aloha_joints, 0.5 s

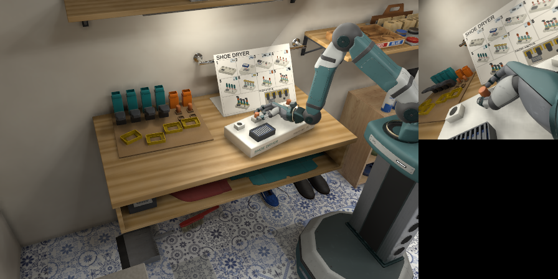R joints 54 49 128 -71 78, 421 -432 893, 91 -24 -34, -26 -97 0, 18, tips 16 24 125, 15 70 126, 7 44 72. Torso joints 628. Base. Camera 1105 667 1751, -30 -73 -62, -93 37 1
[0.939, 0.864, 2.234, -1.247, 1.356, 0.18, 0.016, 0.024, 0.125, 0.015, 0.070, 0.126, 0.007, 0.044, 0.072, 0.628, 0.000, 0.000, 0.000]

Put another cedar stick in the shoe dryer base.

[0.940, 0.750, 2.281, -1.180, 1.356, 0.18, 0.016, 0.024, 0.124, 0.015, 0.069, 0.126, 0.007, 0.044, 0.074, 0.628, 0.000, 0.000, 0.000]
